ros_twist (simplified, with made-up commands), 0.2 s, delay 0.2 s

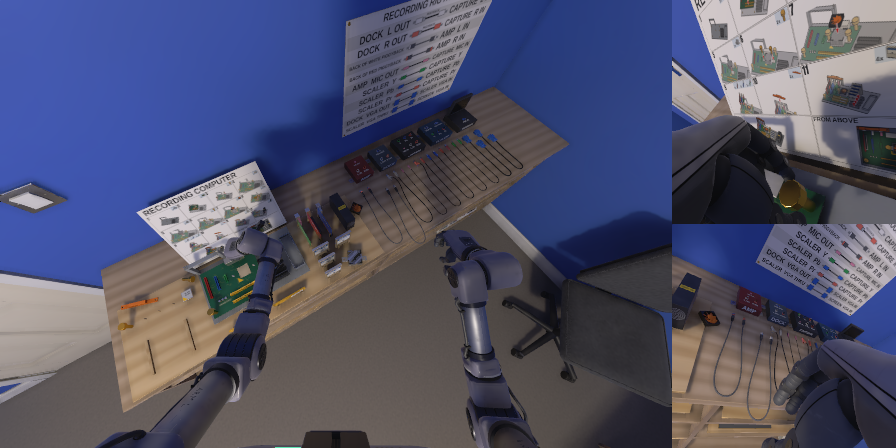R 432 -331 247, 0 0 -100, 100 2 0, 32, tips 15 23 124, 23 70 125, 5 70 126, -13 70 122, -33 70 109. L 487 360 72, 0 -1 -100, -15 -99 1, 16, tips 15 -25 124, 22 -68 126, 5 -44 72, -11 -41 63, -27 -38 58. Base. Head 0 66. Camera 220 0 926, 41 0 -91, 0 -100 0

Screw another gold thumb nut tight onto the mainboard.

right_twist: {linear: {x: 0.000, y: 0.000, z: 0.000}, angular: {x: 0.00, y: 0.00, z: 0.00}}
right_gripper: {position: 0.032}
right_thumb: {thumb_x: 0.000, thumb_y: 0.000, thumb_z: 0.000}
right_index: {index_x: 0.000, index_y: 0.000, index_z: 0.000}
right_middle: {middle_x: 0.000, middle_y: 0.000, middle_z: 0.000}
right_ring: {ring_x: 0.000, ring_y: 0.000, ring_z: 0.000}
right_little: {little_x: 0.000, little_y: 0.000, little_z: 0.000}
left_twist: {linear: {x: -0.002, y: -0.003, z: 0.000}, angular: {x: 0.00, y: 0.01, z: 0.15}}
left_gripper: {position: 0.008}
left_thumb: {thumb_x: 0.000, thumb_y: 0.000, thumb_z: 0.000}
left_index: {index_x: -0.001, index_y: 0.005, index_z: 0.000}
left_middle: {middle_x: 0.000, middle_y: 0.000, middle_z: 0.000}
left_ring: {ring_x: 0.000, ring_y: 0.000, ring_z: 0.000}
left_little: {little_x: 0.000, little_y: 0.000, little_z: 0.000}
cmd_vel: {linear: {x: 0.000, y: 0.000}, angular: {z: 0.00}}
head: {pan: 0.00, tilt: 0.00}
